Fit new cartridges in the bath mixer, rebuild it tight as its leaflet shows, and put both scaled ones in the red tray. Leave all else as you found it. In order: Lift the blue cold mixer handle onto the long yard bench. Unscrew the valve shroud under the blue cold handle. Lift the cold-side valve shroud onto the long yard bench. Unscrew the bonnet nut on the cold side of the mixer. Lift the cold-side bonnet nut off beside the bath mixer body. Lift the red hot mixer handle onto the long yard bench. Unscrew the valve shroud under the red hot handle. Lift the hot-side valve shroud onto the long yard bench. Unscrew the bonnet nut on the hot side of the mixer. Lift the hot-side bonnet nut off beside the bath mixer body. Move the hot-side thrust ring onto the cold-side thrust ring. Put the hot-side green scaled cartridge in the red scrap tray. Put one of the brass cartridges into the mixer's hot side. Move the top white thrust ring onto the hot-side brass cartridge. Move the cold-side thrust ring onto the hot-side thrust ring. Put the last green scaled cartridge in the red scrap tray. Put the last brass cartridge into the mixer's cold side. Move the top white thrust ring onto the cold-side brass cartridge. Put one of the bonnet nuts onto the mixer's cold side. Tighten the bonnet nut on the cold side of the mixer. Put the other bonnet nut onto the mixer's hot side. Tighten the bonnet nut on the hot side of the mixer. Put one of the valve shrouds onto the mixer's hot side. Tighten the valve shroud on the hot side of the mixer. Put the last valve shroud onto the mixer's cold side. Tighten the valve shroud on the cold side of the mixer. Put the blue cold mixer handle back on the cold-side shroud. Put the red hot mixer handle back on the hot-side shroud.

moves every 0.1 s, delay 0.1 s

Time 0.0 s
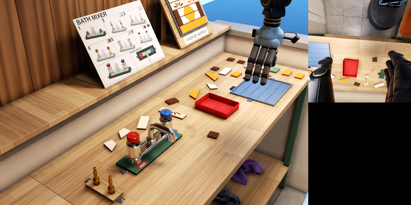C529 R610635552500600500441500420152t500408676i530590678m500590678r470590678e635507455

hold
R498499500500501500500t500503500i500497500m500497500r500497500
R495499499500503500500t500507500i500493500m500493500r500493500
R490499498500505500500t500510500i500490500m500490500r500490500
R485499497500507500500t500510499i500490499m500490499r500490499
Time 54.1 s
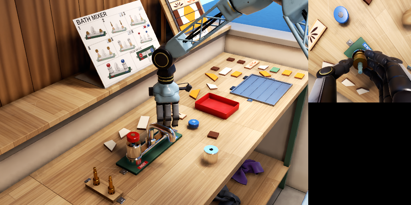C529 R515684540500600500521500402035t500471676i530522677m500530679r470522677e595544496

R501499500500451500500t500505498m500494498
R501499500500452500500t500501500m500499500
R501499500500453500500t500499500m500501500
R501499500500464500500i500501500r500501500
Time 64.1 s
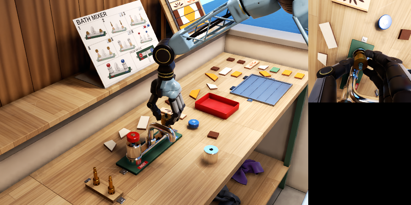C529 R515679541500600500591500460034t500473676i530521677m500531679r470521677e607550505

R500476500t500506498m500489497e509494498
R500476499e509494498
R500478499e508495498
R500485500e505497499
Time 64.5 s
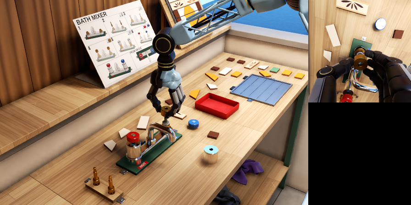C529 R515669541500600500591500459035t500472676i530521677m500531679r470521677e611547504

hold
hold
hold
R507497497500519500500
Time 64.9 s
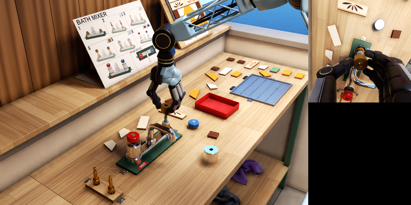C529 R514666541500600500591500459035t500472676i530521677m500531679r470521677e612547503

R514496495500537500500
R518500493500546500500
R519506493500547500500
R519511493499548500500
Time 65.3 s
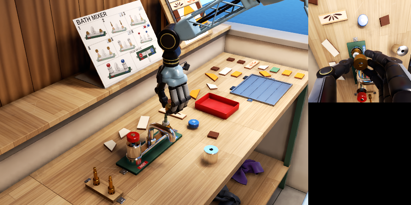C529 R521667538500600500553500415035t500472676i530521677m500531679r470521677e611538496

R519512492499548500500
R519513493500548500500
R518514493500548500500
R518514493500549500500
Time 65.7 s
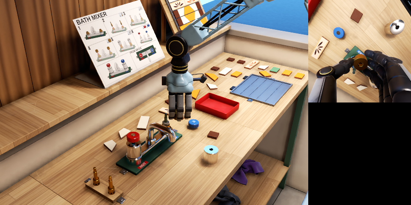C529 R528672536500600500494500400035t500472676i530521677m500531679r470521677e609533491

R518514493500549500500
R517515494500550500500
R517516494499550500500
R517517494499551500500
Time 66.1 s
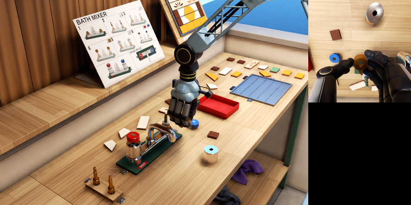C529 R535679533500600500429500429035t500472676i530522677m500531679r470521677e604529484

R518517494500551500500
R517518493500552499500
R516519493500553500500
R515521494500554500500
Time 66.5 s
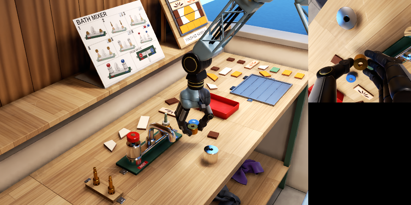C529 R542686530500600500400500496035t500472676i530522677m500531679r470521677e597527480

R513522495500554500500
R509521496500543500500
R504518498500522500500
R502514500t500503499m500494499
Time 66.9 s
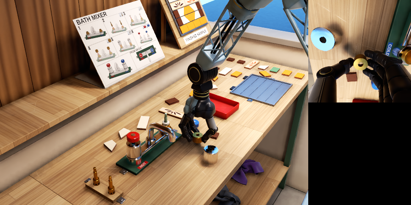C529 R547695528500600500420500560035t500472676i530522677m500531679r470521677e588529477

R500509500t500501500m500499500
R500505500t500499500i500501500m500501500r500501500
hold
Rt500499500i500502500m500501500r500502500
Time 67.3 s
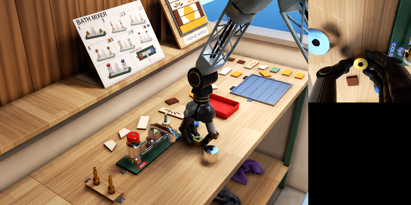C529 R547699528500600500421500561037t500471676i530522677m500532679r470521677e586532479

Rt500499500i500502500r500502500
Rt500495499i500506500m500505499r500506500
Rt500494500i500509501r500509501
Ri500508501m500503499r500509501
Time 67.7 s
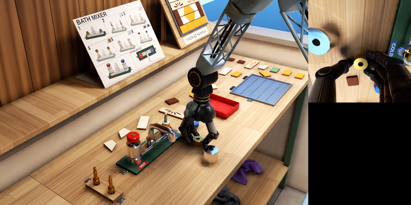C529 R547699528500600500420500561045t500467675i530528677m500536679r470527677e586531479

Rm500499500
R500497500t500497501i500504501m500499500r500505501
R500492500t500494500i500507501m500504500r500507501
R500485500t500494500m500504500r500506500
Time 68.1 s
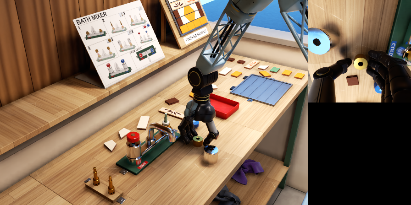C529 R547698529500600500420500561048t500464676i530533678m500536678r470534678e586531479

R500480499m500503500
R498470499
R495457497r500501500e516478479
R486447494
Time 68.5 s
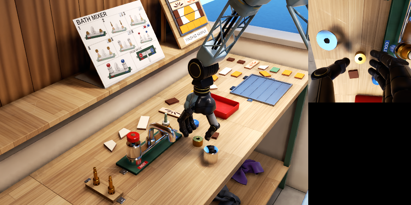C529 R546688528500600500420499561056t500459676i530538678m500539678r470539678e589526474

R476444488
R462450482
R452460478500500500500
R445471475
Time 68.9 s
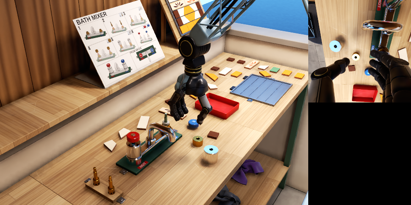C529 R535666523499600501420499560057t500459676i530538678m500539678r470539678e593517462

R441480473
R438489471
R438496471
R439502472500500501500
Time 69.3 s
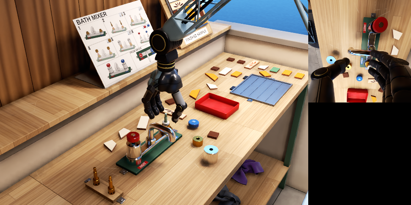C529 R510659512500600501420499561057t500459676i530538678m500539678r470539678e584517455

R442508473
R451512477
R466514484
R482511492
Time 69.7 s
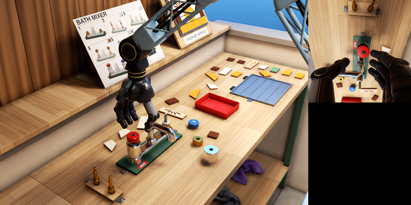C529 R488662502500600501421499561057t500459676i530538678m500539678r470539678e570523454

R494505497
hold
hold
hold
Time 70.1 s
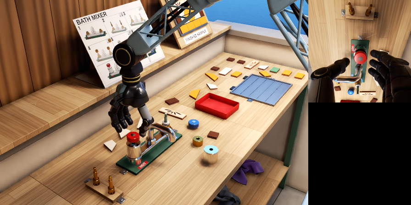C529 R485664500499600501421499561057t500459676i530538678m500539678r470539678e567526454

R499503501
R498506501
R499513501
R500518500t500502500i500498500m500498500r500498500
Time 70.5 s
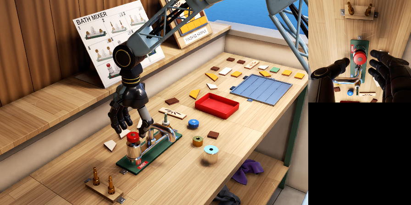C529 R484666500499600501420499561057t500459676i530538678m500539678r470539678e566526454

R501519500t500505500i500494500m500495500r500495500
R500515500m500495500
R500508500t500505500i500494500m500495500r500495500
Rt500505500i500495500m500495500r500495500
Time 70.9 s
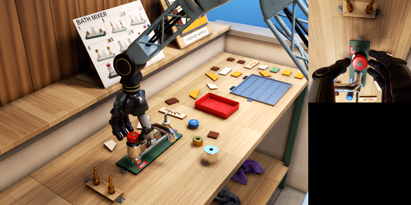C529 R484673500499600501420499561049t500463676i530533678m500535678r470535678e563529456

Rt500505500m500495500r500495500
Rt500503499i500498499m500498499r500499500
R500498500t500508498i500496499m500495499r500498500
R500488500t500513496i500494498m500492498r500496499
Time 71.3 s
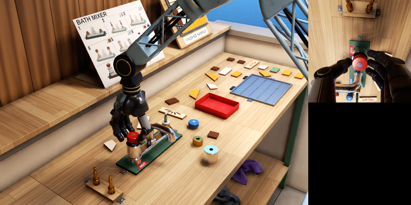C529 R484673500499600501420499561043t500466676i530529678m500533678r470530678e563530456

R500478500t500512497
R501481500i500495499m500489498r500495499
R500492500t500508498i500498500m500490498
R499500500500500500500t500505499m500490498r500499500
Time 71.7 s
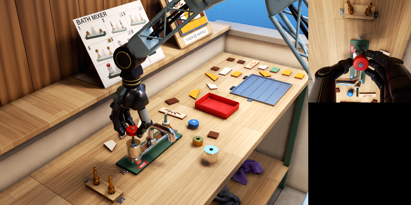C529 R484667500499600501420498561041t500470675i530522676m500535679r470525677e566527455

Rt500503500i500502501m500491498r500501500
R502498500t500501500i500503501m500492499r500503501
R510494498t500501500m500493499
R520488495t500501500i500502501m500494499r500503501
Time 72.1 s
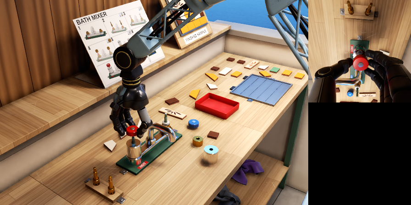C529 R485667500499600501420498561042t500469676i530524677m500534679r470527677e566527455

R537483489t500501500i500502501
R551481486
R561485483i500501500m500495499
R564491482t500501500r500501500
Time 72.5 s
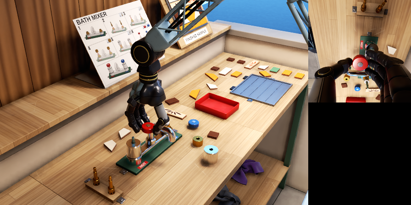C529 R501660496498600501420498561042t500468676i530526678m500533679r470529678e576518449

R565501481
R564511482
R559526484t500502499
R551539486
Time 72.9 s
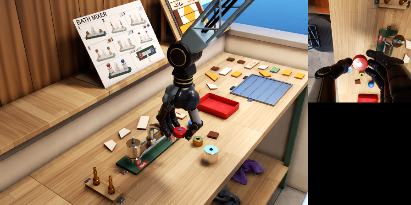C529 R528662488498600501421497561043t500467676i530527678m500533679r470529678e592508441

R538551489
R527558493t500503499m500495499r500499500
R516559496t500505499i500499500m500494499
R508553498
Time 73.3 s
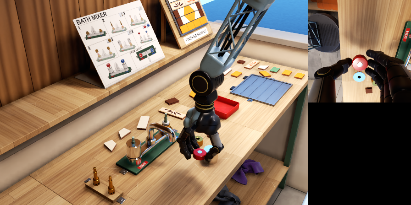C529 R543687483498600501420498561042t500467676i530527678m500533679r470529678e586514451

R503537498t500505499r500499500
R501522500t500504500m500495499
R500511500t500501500m500498500
R500507500t500499500i500501500m500500499r500501500
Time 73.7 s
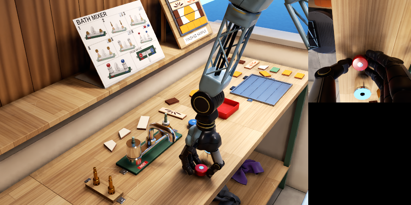C529 R544698483499600501420499561042t500467676i530526678m500533679r470528678e579520457

Rm500501500r500502500
Rt500499500i500502500
Rt500498500i500502500m500501500r500502500
Rt500496500i500504500m500503500r500504500
Rt500494500i500508500m500505500r500506500
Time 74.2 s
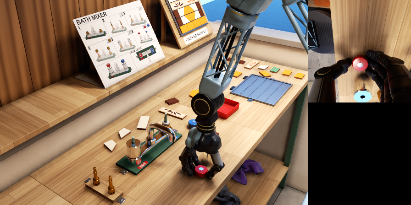C529 R544699483499600501420498561045t500466676i530527678m500535679r470530678e577521457

Rt500496500i500508500m500503500
Rm500500499
R500499500
R500494500t500497500i500504500m500502500r500504500
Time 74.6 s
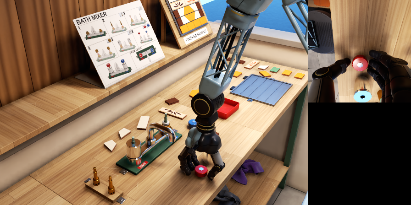C529 R544699483499600501420498561053t500461676i530535678m500538679r470535678e577521457

R500489500t500496500i500504500m500504500r500505500
R500482500i500504500
R500476500
R498465500
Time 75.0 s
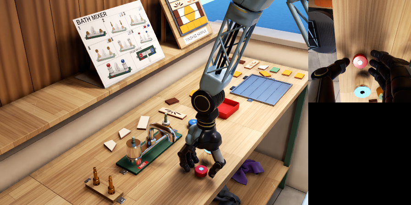C529 R544695483498600501421498561058t500459676i530539678m500540678r470540678e580518455

R496456501500501500500e531478477
R492451503500509500500e529478473
R488452504500519500500e521482471
R482459505499531499500
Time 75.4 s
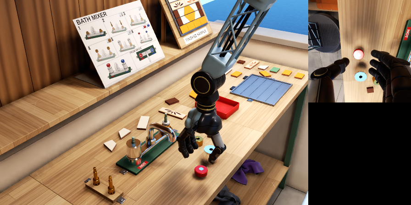C529 R542678484498600502423498564060t500458676i530540678m500541678r470540678e592510445

R479467505499539499500
R477473507499543500500
R474478507499544500500
R472481508500544500500
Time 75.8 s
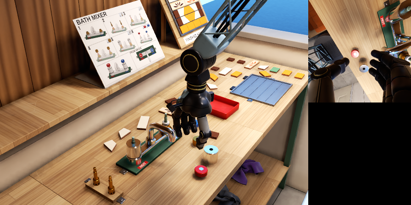C529 R534663486499600501465498594060t500458676i530540678m500541678r470540678e593506436

R468487509500543500500
R467491509500544500500
R466495510499544500500
R465498510499544500500
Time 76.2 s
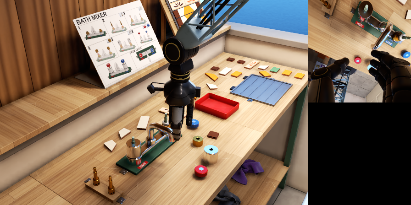C529 R520656490501600501536499593060t500458676i530540678m500541678r470540678e583509433

R465501510500544500500
R464504510500545500500
R464506510500546501500
R464509511501547501500
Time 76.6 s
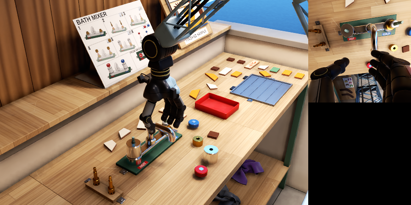C529 R507657494501600500580499559060t500458676i530540678m500541678r470540678e572514432

R465512510501548501500
R465515509500548501500
R468519509500548501500
R471523509500548500500e465528496
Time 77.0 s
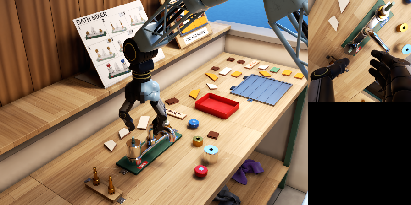C529 R492661498501600500600499494060t500458676i530540678m500541678r470540678e557524431

R482528505501545500500
R493530503501540501500
R500521500501526501500
hold
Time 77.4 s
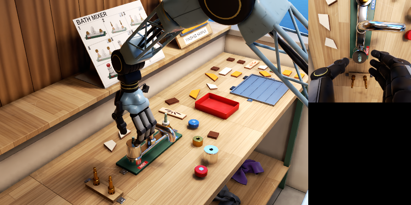C529 R484672501501600500576499435060t500458676i530540678m500541678r470540678e543535428

hold
hold
R500508500e494506498
R500518501t500502500i500498500m500498500r500498500e487513495
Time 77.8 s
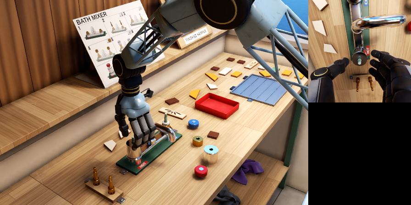C529 R484674501500600500570500428060t500458676i530540678m500541678r470540678e541537427

R500523500t500506500i500495500m500495500r500495500e483518493
R501521501t500509500i500492500m500491500r500492500e484517492
R501512500t500511500i500490500m500489500r500490500e490511494
Rt500506500i500489500m500489500r500489500
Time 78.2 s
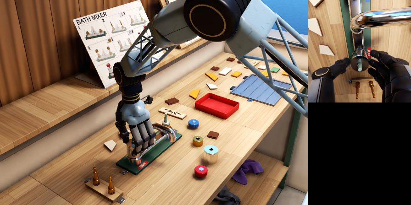C529 R484682501500600500570500429051t500462676i530536678m500536678r470536678e536542425

R500500500t500507498i500499500m500496499r500498500
Rt500516495i500498498m500492497r500497498
R500501500500497500500t500523492i500495497m500488496r500495497
R501500499500481500500t500521493
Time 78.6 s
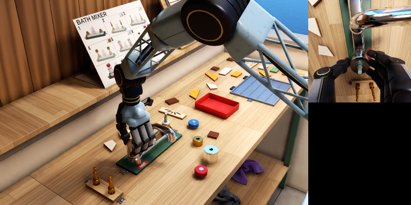C529 R484683501500600500570500429046t500466676i530529677m500536678r470528677e535543425

R501500499500462500500t500522493i500493499m500483496r500494499
R502499499500451500500m500482496
R502499499500448500500
R502499499500447500500i500499500
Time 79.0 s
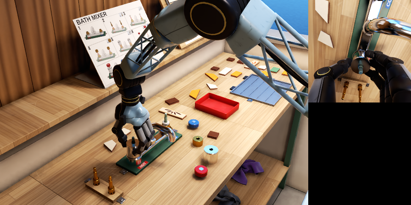C529 R484683501500600500594500465046t500467675i530522675m500536678r470523676e538541429

R503499499500447501500
R503499500500448501500m500481496
R503499500500448500500
R503499501500448500500
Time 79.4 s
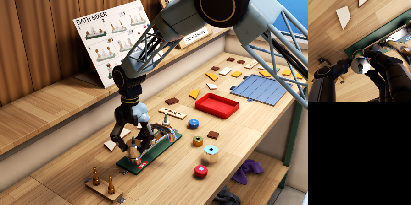C529 R484683501500600500592500538045t500467675i530521675m500536678r470522676e544538437

R503499501499448500500
R503499502499448500500
R502499502500448500500
R502499503500448501500
